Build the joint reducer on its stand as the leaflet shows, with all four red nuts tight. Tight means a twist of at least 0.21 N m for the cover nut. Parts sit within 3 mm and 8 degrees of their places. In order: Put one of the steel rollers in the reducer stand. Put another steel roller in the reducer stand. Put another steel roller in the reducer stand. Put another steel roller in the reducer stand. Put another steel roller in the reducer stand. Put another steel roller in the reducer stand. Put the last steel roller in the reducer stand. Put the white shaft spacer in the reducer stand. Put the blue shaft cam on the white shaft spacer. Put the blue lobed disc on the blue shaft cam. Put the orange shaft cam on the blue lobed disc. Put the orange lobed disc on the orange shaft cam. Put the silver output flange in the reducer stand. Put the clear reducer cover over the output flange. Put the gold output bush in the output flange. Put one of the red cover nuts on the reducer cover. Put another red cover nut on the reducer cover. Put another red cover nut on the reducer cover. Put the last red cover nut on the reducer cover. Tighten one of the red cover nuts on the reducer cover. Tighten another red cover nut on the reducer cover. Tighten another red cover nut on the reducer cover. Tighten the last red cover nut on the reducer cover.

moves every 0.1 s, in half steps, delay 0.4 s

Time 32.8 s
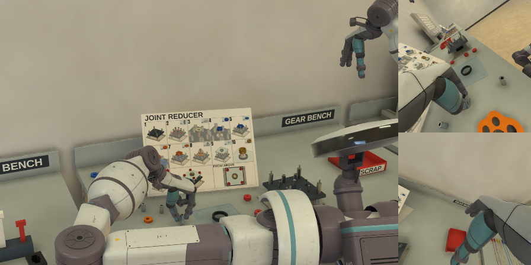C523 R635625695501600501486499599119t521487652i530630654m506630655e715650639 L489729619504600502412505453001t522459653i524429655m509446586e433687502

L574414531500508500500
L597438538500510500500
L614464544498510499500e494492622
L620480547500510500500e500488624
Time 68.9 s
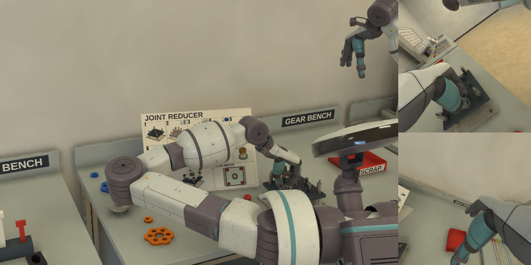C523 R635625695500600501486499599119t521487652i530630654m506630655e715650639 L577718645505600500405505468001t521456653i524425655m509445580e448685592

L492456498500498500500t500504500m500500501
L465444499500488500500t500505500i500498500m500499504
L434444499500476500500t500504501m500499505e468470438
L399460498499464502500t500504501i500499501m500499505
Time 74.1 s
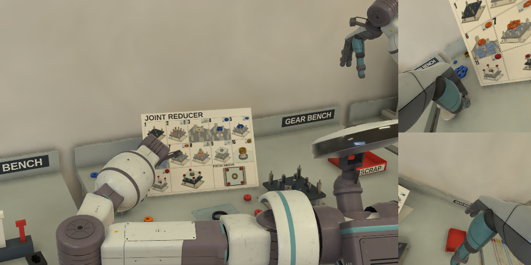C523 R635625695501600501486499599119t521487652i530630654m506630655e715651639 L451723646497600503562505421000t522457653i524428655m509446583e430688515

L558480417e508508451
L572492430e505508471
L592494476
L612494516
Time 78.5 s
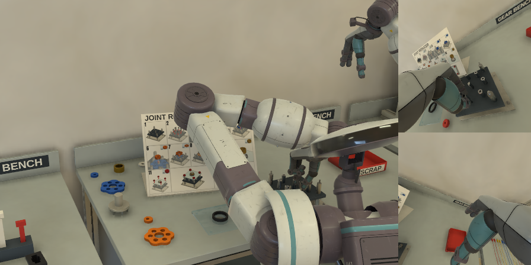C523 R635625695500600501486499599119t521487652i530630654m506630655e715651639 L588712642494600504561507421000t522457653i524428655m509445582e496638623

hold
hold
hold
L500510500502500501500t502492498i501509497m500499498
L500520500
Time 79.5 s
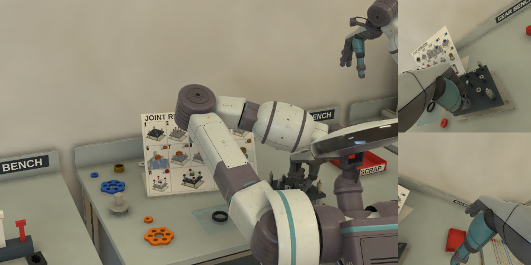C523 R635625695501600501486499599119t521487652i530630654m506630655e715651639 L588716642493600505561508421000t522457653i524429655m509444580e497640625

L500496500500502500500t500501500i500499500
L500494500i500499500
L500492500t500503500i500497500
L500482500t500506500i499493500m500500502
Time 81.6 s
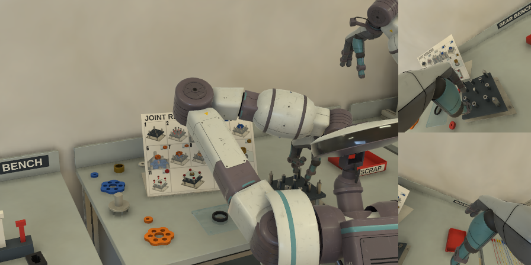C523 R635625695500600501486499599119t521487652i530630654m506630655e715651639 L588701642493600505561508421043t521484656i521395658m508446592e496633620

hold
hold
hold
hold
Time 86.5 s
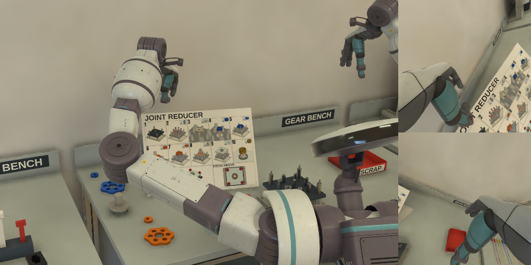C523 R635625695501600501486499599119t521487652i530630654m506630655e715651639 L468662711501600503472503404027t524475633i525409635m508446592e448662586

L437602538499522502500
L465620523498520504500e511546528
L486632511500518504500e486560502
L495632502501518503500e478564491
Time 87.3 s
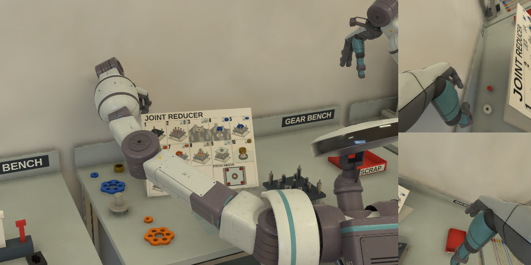C523 R635625695501600501486499599119t521487652i530630654m506630655e715650639 L442699726501600502442503418027t524475633i525409635m508446592e458673604

L501590498500508500500
L501566498500506500500
L500536500
L500514500500500500500
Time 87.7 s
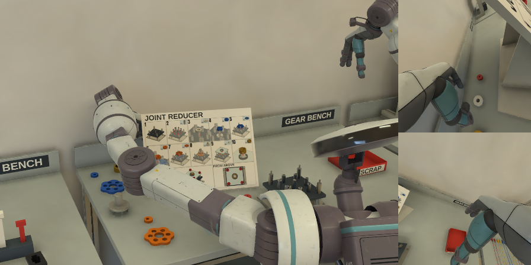C523 R635625695500600501486499599119t521487652i530630654m506630655e715651639 L442722726501600502435502424027t524475633i525409635m508446592e456686604

hold
hold
L500500500
hold
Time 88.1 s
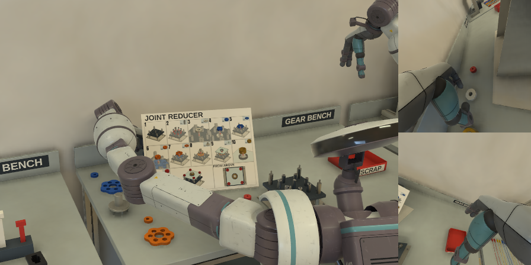C523 R635625695501600501486499599119t521487652i530630654m506630655e715651639 L442731726501600502433502426027t524475633i525409635m508446592e456691604

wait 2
L510510498
L519520498
L521532499
L516536499e492512489
L509532500
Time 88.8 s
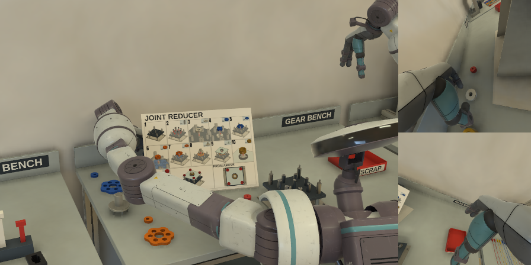C523 R635625695500600501486499599119t521487652i530630654m506630655e715651639 L443731726501600502433502425027t524475633i525409635m508446592e456691603

L503522499
L500512500
hold
L500502500
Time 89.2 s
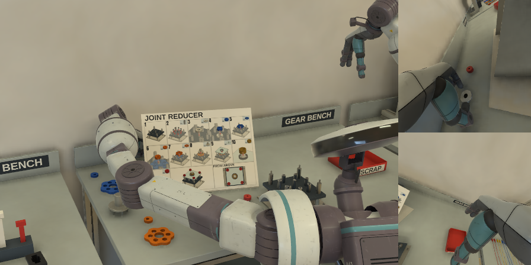C523 R635625695500600501486499599119t521487652i530630654m506630655e715651639 L446737725501600501433502425027t524475633i525409635m508446592e454694601

hold
Lt500498500i500501500
Lt500495500i500504500
hold
Lt500496500i500504500
L500502500500498500500i500504500
Li500504501
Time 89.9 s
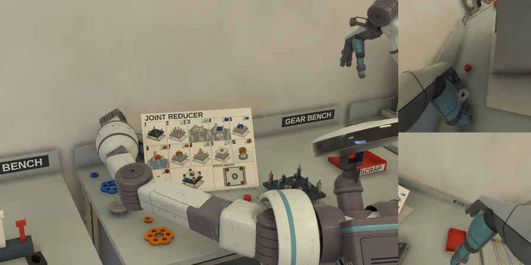C523 R635625695500600501486499599119t521487652i530630654m506630655e715651639 L446739725501600502433502425026t524474633i525410635m508446592e454695601

L500502500500500500500i500501501
L500502500500502500500i500501500
Lt501496498i501504498m500500497
Lt501493498i501507497m501500496
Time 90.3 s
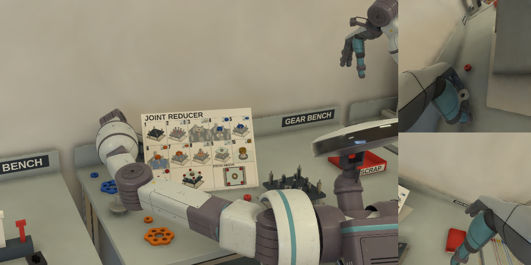C523 R635625695500600501486499599119t521487652i530630654m506630655e715651639 L447739725501600502434502425019t524470633i525415635m508446592e454695600

Lt501494498m501500496
L500498500t501493498i501508498m500500496
L500484500m500500496
L500464500m500500496
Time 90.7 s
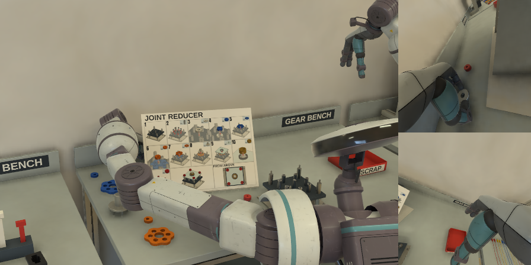C523 R635625695500600501486499599119t521487652i530630654m506630655e715651639 L447739725501600502433502426017t524469633i526416634m508446591e454695601

L500438500t500492498m500500496
L500416500500502500500
L502392501500504500500m500500496e514446518
L502380501e519434525
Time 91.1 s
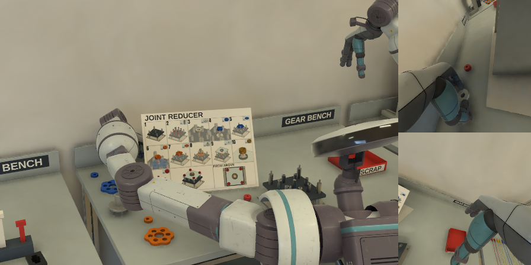C523 R635625695501600501486499599119t521487652i530630654m506630655e715651639 L447737725501600502433502426017t524468633i526417635m509446585e454693601

L502370501498504499500e531430528
L502368501500504500500t501492497m500498498e537426538
L503370499500506500500e547426541
Re500500500 L505370498500506500500e557416543
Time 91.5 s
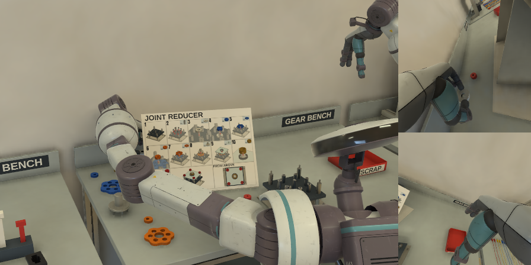C523 R635625695501600501486499599119t521487652i530630654m506630655e715651639 L447719725501600502432502427017t524468634i526417635m509446581e456684604

L520378490497506501500e546424529
Re501496498 L541382484499506502500e521438502
L560410472499504502500e479472470
L573448460497504501500e454508449
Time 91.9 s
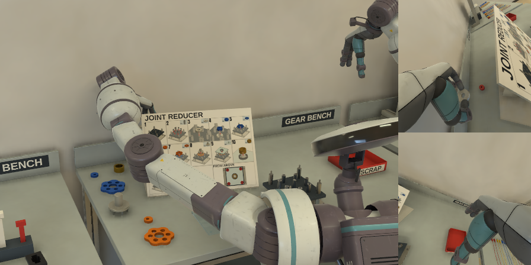C523 R635625695501600501486499599119t521487652i530630654m506630655e715651639 L447692725502600502430503429017t524468633i526417635m509444578e465668611

L588464456500506500500e442518441
L603482448499506497500e444524442
L615494442499506497500e449526444
L620498440499506497500e458522449
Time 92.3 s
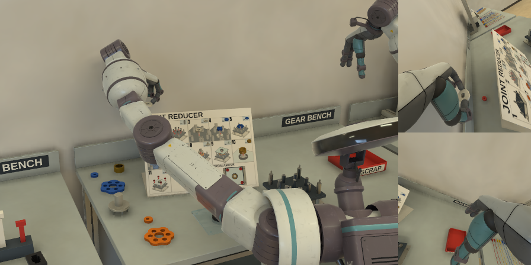C523 R636625695500600501486499599119t521487652i530630654m506630655e715651639 L456671720501600502427502431017t524468633i526417635m509444578e463661607

L620502440500508496500e467522462
L617502441500508496500e475516465
L616504443499508497500e483508476
L619502442497508496500e488508483
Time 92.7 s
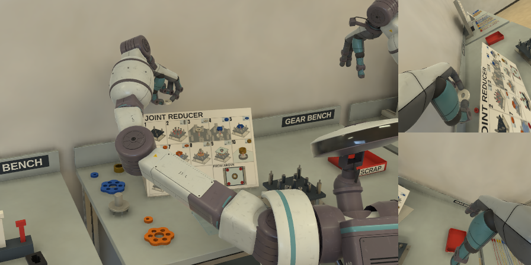C523 R635625695500600501486499599119t521487652i530630654m506630655e715651639 L478667710500600502425501434017t524468633i526417635m509444578e453665595

L622498441497508496500e493502488
L620502440499506497500e496500494
L619502442499506497500
L619502442500508496500
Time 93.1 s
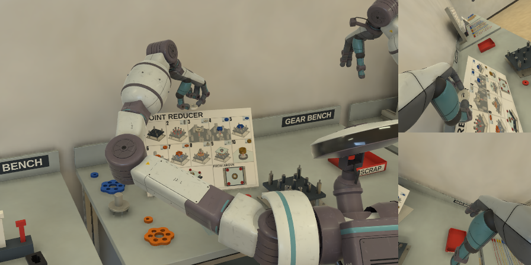C523 R635625695501600501486499599119t521487652i530630654m506630655e715650639 L502667698500600502421501438017t524468633i526417635m509444578e449667590

L620502440499508497500e508492511
L620502440499506497500e513486515
L620500440499506497500e515484519
L620500440499508497500e521484526
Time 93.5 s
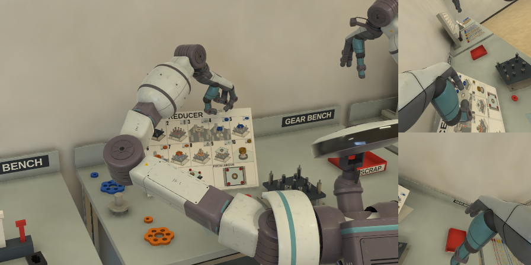C523 R635625695500600501486499599119t521487652i530630654m506630655e715651639 L526667685501600502419502442017t524468633i526417635m509444578e449667590

L621502443499508497500e525480530
L621506443499506497500e530480535
L616520443499506497500e528486534
L608542446499506497500e528494534
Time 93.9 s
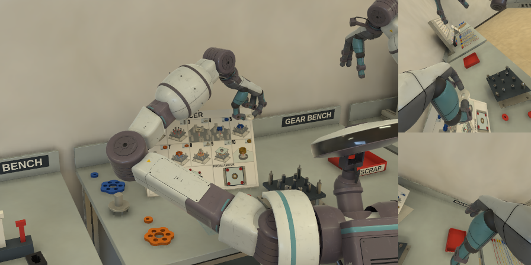C523 R635625695500600501486499599119t521487652i530630654m506630655e715650639 L554667671501600502416502446017t524468633i526417635m509444578e452663594

L585574457499506497500
L559604471
L532624484499504497500e493554510
L512630493498506499500e487556500
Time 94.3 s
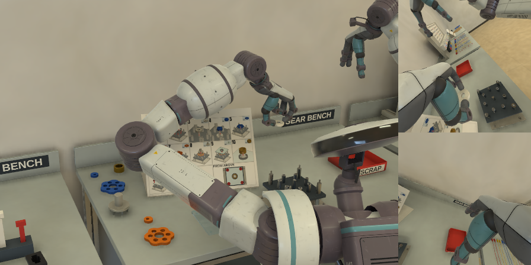C523 R635625695501600501486499599119t521487652i530630654m506630655e715651639 L575670661501600502414502449017t524468633i526417635m509444578e458659601

L504622497e482558496
L500608500e483554494
L500582500501502498500e489542495
L500558500
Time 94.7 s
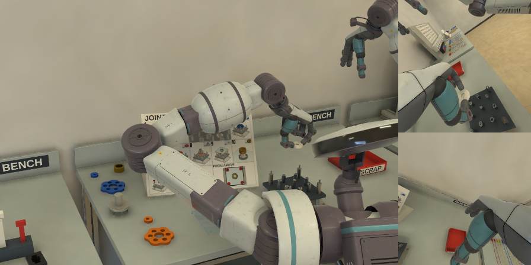C523 R635625695500600501486499599119t521487652i530630654m506630655e715651639 L586691656502600502412502452017t524468633i526417635m509444578e458668604

L500532500
L500516500
hold
L500502500
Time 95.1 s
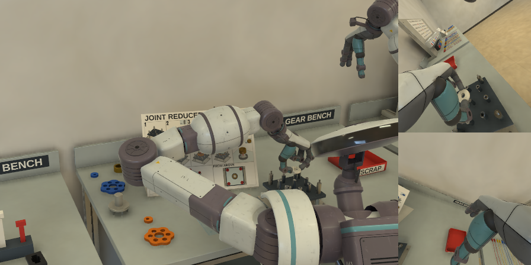C523 R635625695501600501486499599119t521487652i530630654m506630655e715650639 L586712656502600501411503454017t524468633i526417635m509444578e456677603

L500502500
hold
hold
hold
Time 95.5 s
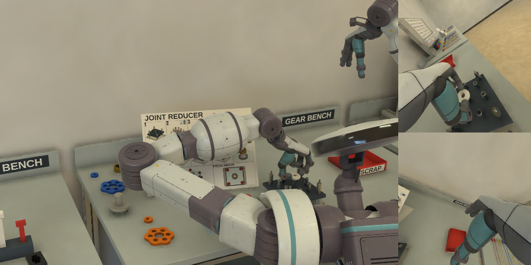C523 R635625695500600501486499599119t521487652i530630654m506630655e715650639 L586714656503600502411503454017t524468633i526417635m509444578e456678603

L500502500495500502500
L501504498489500504500
L501504498487500505500
L501504498488500503500
L500504500492500503500
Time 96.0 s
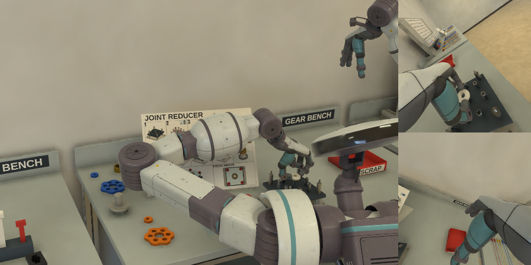C523 R635625695501600501486499599119t521487652i530630654m506630655e715650639 L586714656502600500411502454017t524468633i526417635m509444578e456678603

L500506500
L500506500
L500506500
L500506500
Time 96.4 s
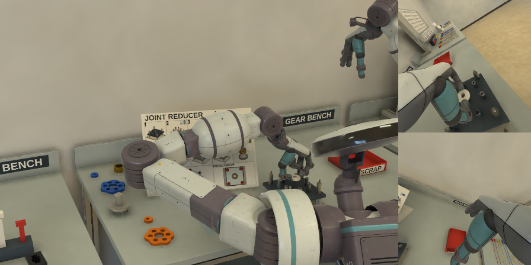C523 R635625695501600501486499599119t521487652i530630654m506630655e715650639 L586715655500600492411496454017t524468633i526417635m509444578e458678606

L500506500
L500506500
hold
L500502500
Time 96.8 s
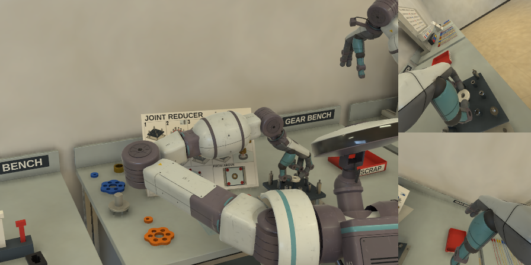C523 R635625695501600501486499599119t521487652i530630654m506630655e715650639 L586716655499600492411496454017t524468633i526417635m509444578e458679606

hold
hold
hold
L500504500497500492500
